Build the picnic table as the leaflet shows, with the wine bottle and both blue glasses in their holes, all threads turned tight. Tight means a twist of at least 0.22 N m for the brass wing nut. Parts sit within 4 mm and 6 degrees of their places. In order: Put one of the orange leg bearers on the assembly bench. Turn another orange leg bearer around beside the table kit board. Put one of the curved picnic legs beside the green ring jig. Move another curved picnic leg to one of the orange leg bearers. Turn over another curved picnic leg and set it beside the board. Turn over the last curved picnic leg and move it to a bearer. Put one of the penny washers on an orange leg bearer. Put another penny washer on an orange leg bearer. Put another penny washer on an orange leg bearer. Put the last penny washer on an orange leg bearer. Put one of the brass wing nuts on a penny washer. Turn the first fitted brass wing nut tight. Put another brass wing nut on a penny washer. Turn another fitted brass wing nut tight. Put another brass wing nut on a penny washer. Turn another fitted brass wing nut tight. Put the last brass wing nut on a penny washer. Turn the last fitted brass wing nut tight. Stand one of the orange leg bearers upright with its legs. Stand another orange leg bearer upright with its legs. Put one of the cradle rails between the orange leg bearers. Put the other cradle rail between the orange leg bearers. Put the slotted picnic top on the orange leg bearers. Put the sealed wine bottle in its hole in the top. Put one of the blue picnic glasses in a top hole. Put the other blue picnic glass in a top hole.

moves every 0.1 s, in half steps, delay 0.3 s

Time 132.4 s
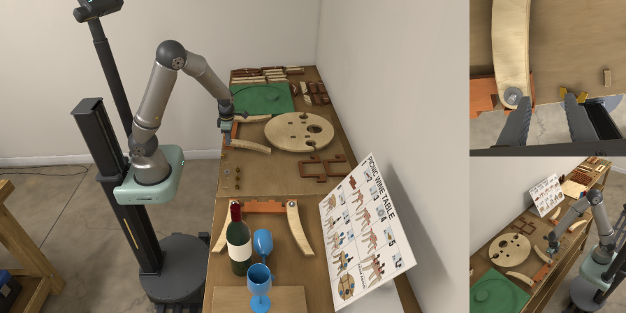C538 R475713550497600501482500402036e439586503

R495520423497588501500
R495518423497588501500
R494518425497588498500
R493518429497580498500
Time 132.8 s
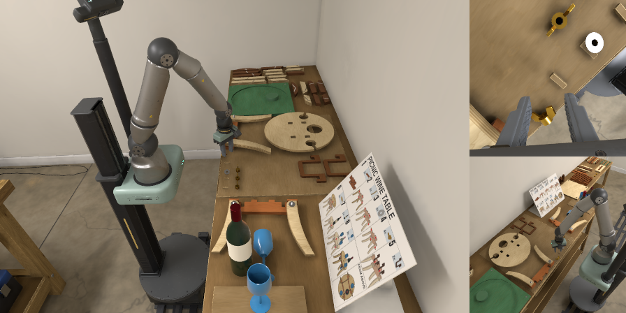C538 R474717532499600502424500436036e434584501

R497510457498550499500
R500502486
hold
R500500500
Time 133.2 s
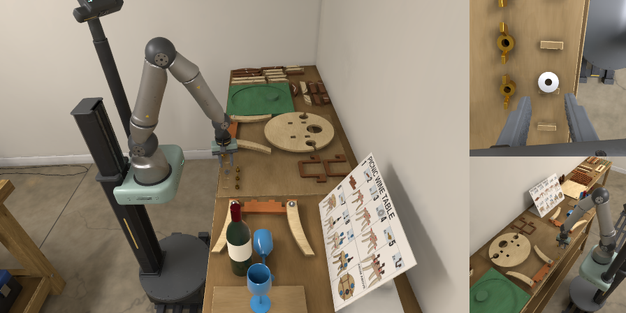C538 R473722516500600501400500496036e433583500

R501502498499502502500
R499506497499514502500
R500512496500524500500
R499522497500516500500
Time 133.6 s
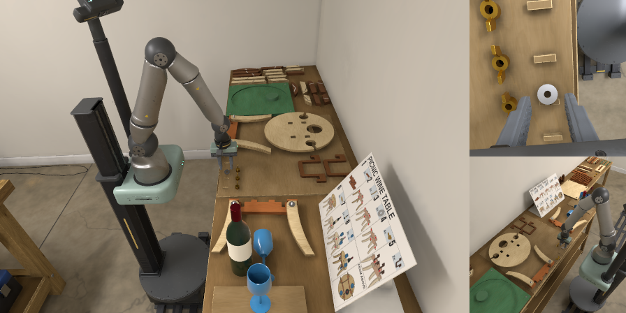C538 R473722514500600500400500503036e433583500

R498530499
R500524500
R500514500500500500500
R500506500
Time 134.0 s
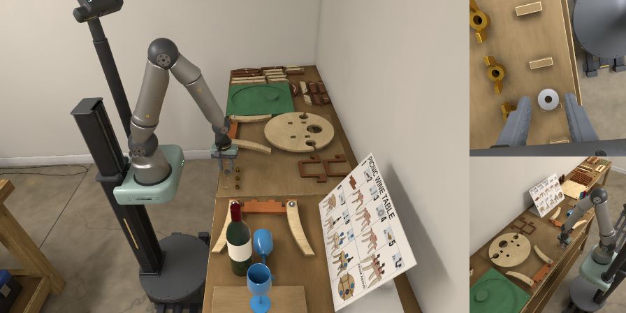C538 R473725513500600500401500515036e436585501

hold
hold
hold
R500500500500500500496
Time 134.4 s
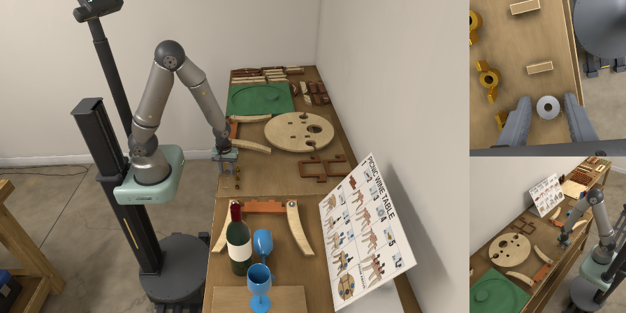C538 R473728513500600500401500516036e439586501

hold
R500500500500500500496
hold
R503500499500500500496
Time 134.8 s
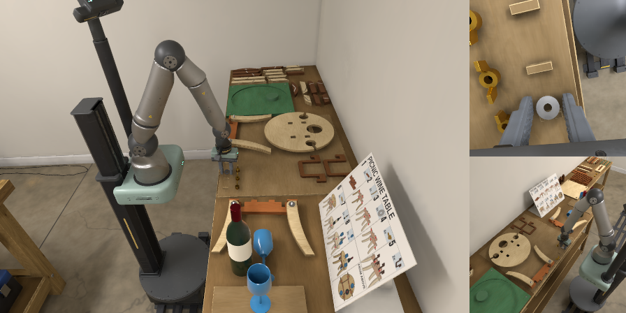C538 R473728513500600500401500516032e439586501

hold
R506500499500500500496
hold
R506500499499502497496
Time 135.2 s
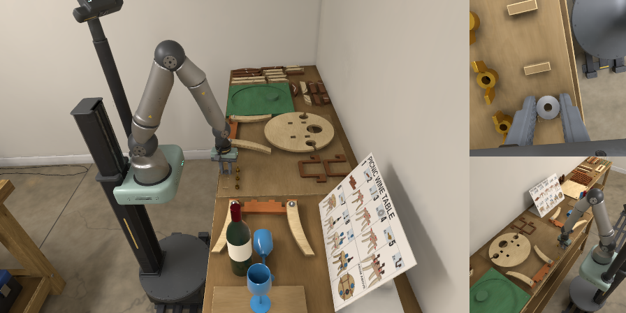C538 R472728513499600500401499515025e440587501

hold
R506500499501500498505
hold
hold
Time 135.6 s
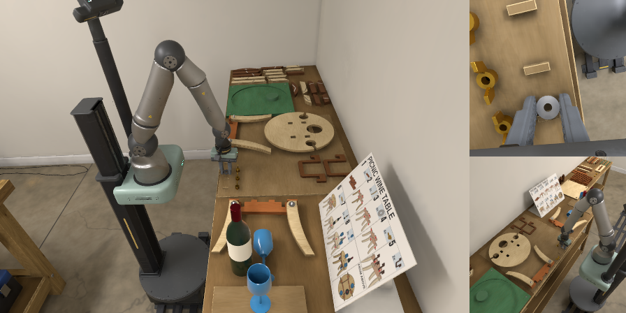C538 R472728513499600500401499516024e440587501

R506482499
R507464504
R509456523497500498500
R511460545494500501500
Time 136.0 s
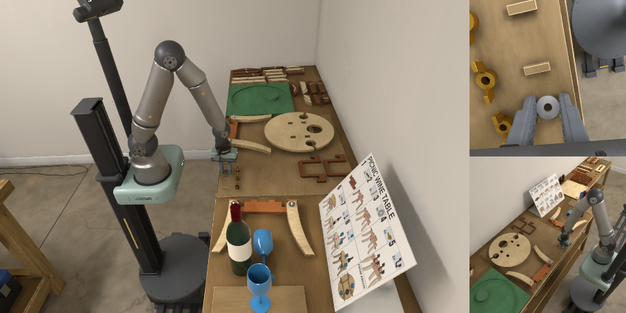C538 R472728513499600500401499515024e440587501

R515468569492500505500
R521474585491500506500
R523478593490500505500
R520480594491500503500
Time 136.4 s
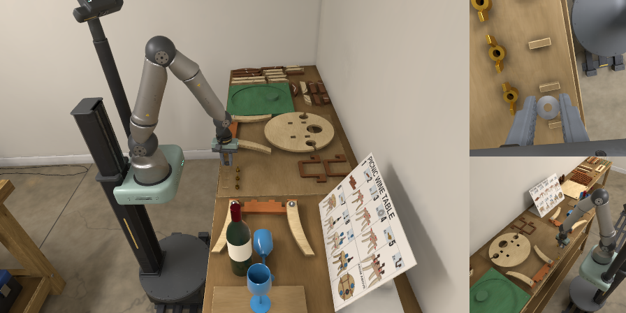C538 R474719520499600497401499516024e432583503

R520480594492500505500
R520480594491500506500e522520550
R522480595490498505500
R521478597491498503500
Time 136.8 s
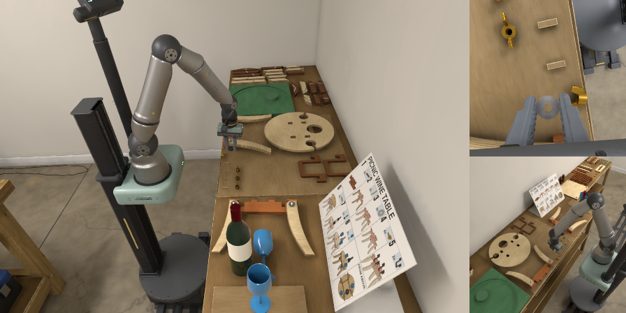C538 R479714541495599490401497516024e435585513

R522478592491500503500
R522480592491500506500
R522480595491500506500
R520480594491500503500
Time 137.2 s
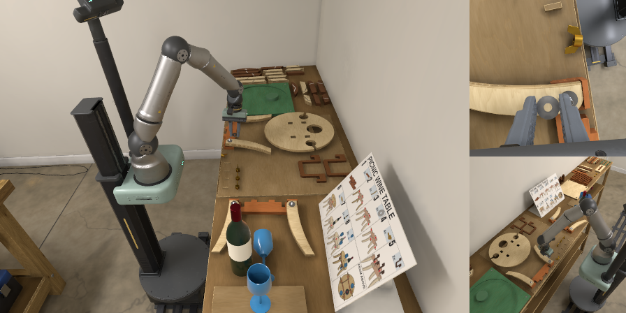C538 R484709562491598482401494515024e440590524

R519482593491500503500
R518486595490498505500
R508500595490498505500
R493516596491500503500
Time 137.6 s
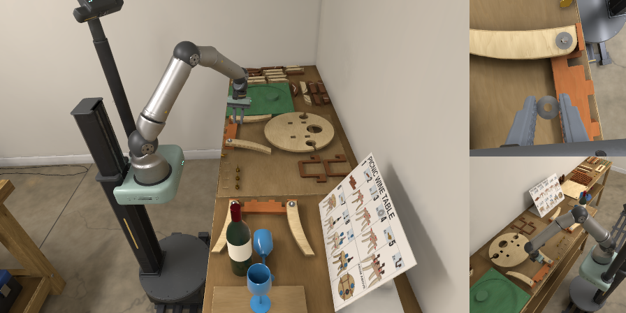C538 R488705583487596475402491516024e447599536

R482530591493500503500
R475540586492500505500
R472546584492500505500
R472544577493500503500
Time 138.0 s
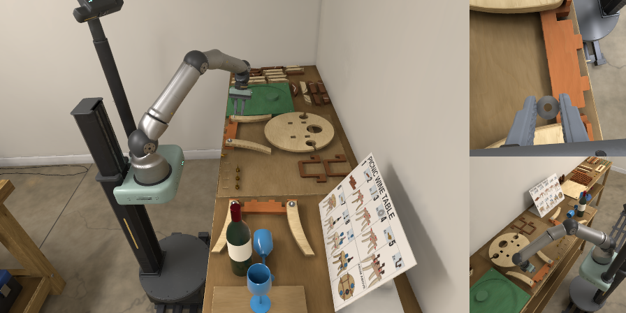C538 R488706604484593467402489516024e451613552

R482526546
hold
R501500498
hold
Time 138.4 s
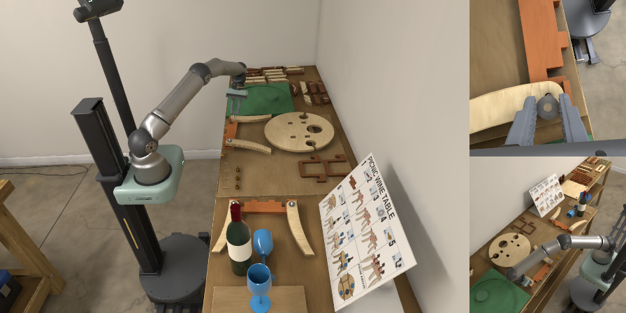C538 R482715621481590462402487517024e451632567

hold
R500498496499500502500
R499498490
R498500489501500503500
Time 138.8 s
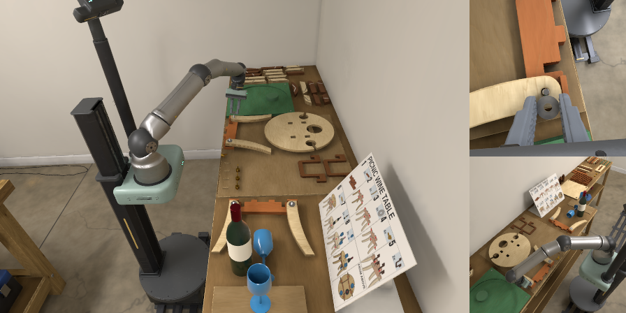C538 R482715621482591462402487517024e451634569

R498498489
R499498490501500503500
R499498490
R499500490499500502500
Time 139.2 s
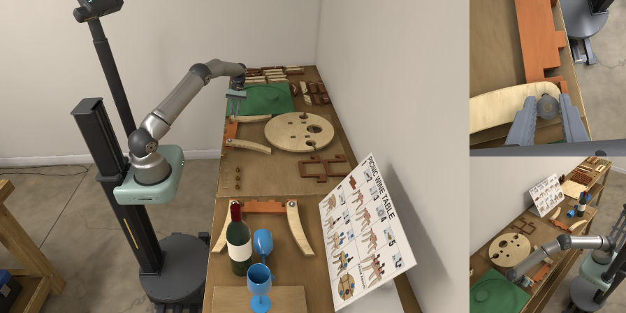C538 R482715620480590462402486517024e451633568

R499502494
R500506500
R500508500
R500510500
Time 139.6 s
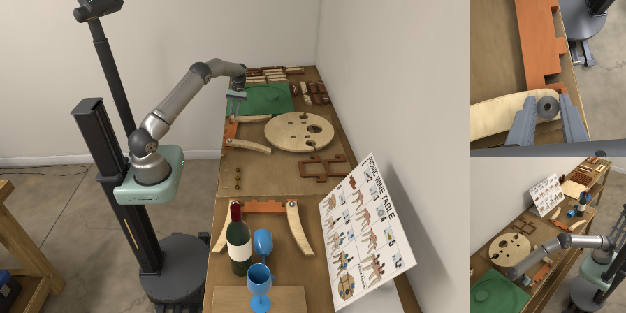C538 R481715618479590462403484517024e452631566

R498508499
R500506500
hold
R500502500
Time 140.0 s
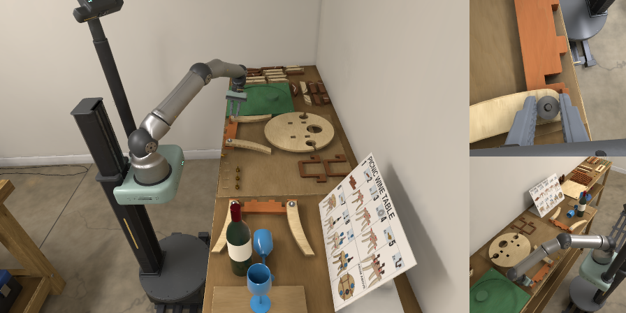C538 R481717618479590462403484517024e452632566

hold
hold
R500500500500500500512
hold
hold
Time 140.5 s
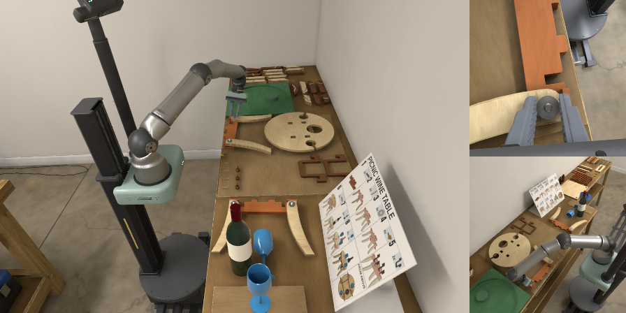C538 R481717617479590462403484517024e452632566

hold
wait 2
R505480508
R510462511
R519464493504496500500
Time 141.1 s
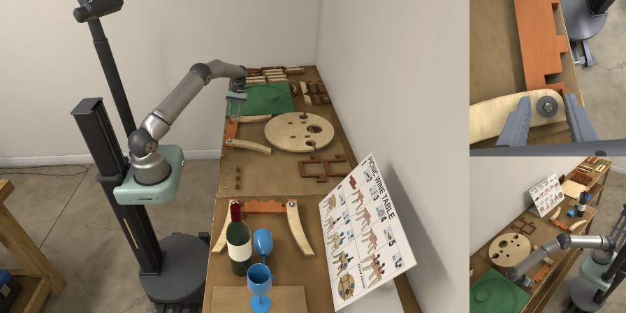C538 R481717617479590462403484517036e452632566

R530476465507494500500
R539490435508492498500
R541504417511488498500
R536510407513488499500
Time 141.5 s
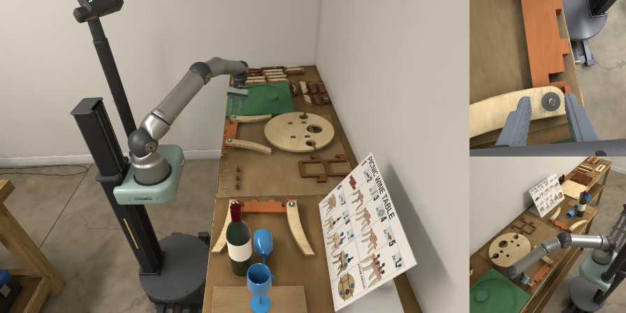C538 R484711617479591463402484515036e452631565

R525510402513488499500
R509510401512488496500
R497510401512486496500
R492510402512486496500
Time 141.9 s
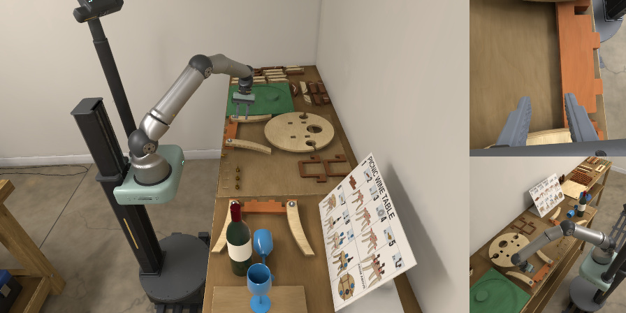C538 R493712598483594470401484505036e455618552

R490512401511488498500
R487510401511488498500
R487510401510486495500
R487510399510486495500
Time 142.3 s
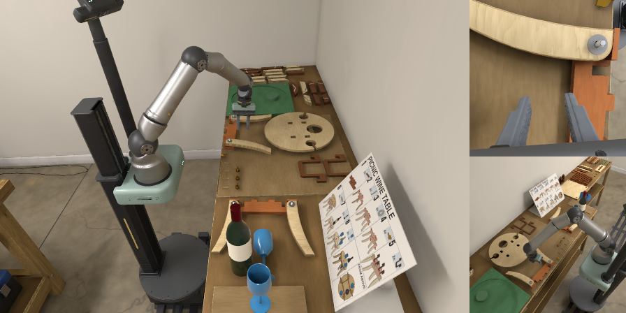C538 R492714576489597478401487494036e453604536

R487510401511486498500
R489510403511488498500
R487510401512488496500
R488510400512486496500
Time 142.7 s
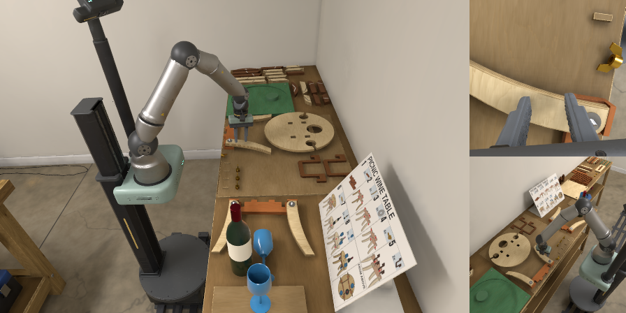C538 R490716557494599484402491484036e448594521

R488510400509486497500
R487512401509488497500
R487510409511488498500
R494506444
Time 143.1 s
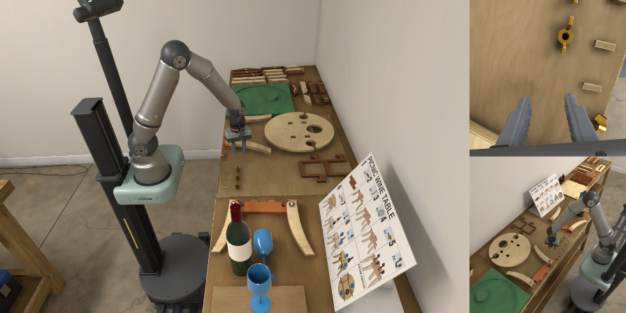C538 R487719532498600494404496472036e443589508

R499502483501498498500
R499500502
hold
hold
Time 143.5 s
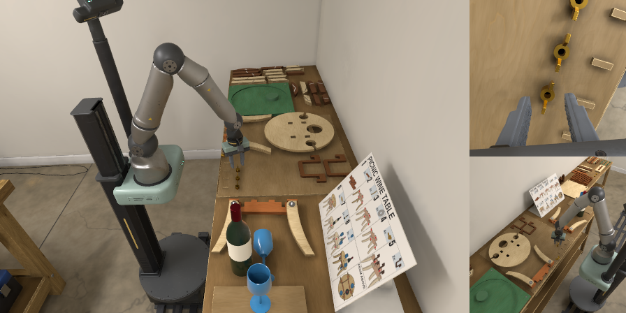C538 R485721516500600500406500465036e440587496

hold
R502500501
hold
R502500501
